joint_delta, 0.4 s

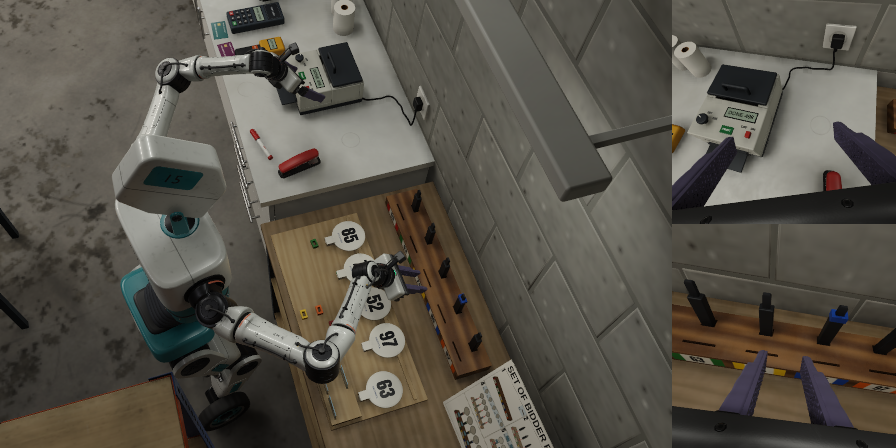R joints 110 61 -119 104 53 -54 -109, 627 -371 147, 69 -15 -70, -21 -98 0, 44. L joints 112 47 -82 88 76 -90 -132, 618 292 361, 61 9 -79, 14 -99 0, 128. Torso joints 343. Base. Camera -86 -936 2058, 27 39 -88, 86 -51 4

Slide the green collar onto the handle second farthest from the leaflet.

R467425500669395370725500 L500500500500500501500500 B500500500
